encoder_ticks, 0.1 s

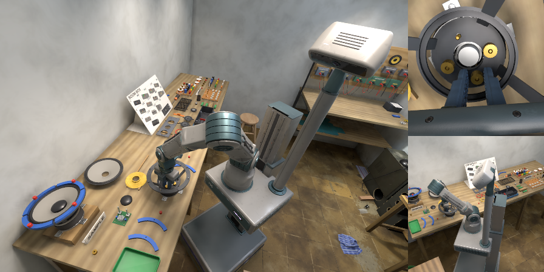R joints -23 40 -63 135 60 41 72, 365 -173 63, 0 0 -100, -39 92 0, 21. Torso joints 506. Base. Camera 630 359 848, -52 -60 -62, -80 59 10
1789,2501,1337,3581,2726,2519,2866,21,506,0,0,2048

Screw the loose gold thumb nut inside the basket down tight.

1783,2476,1335,3580,2684,2509,2773,21,506,0,0,2048
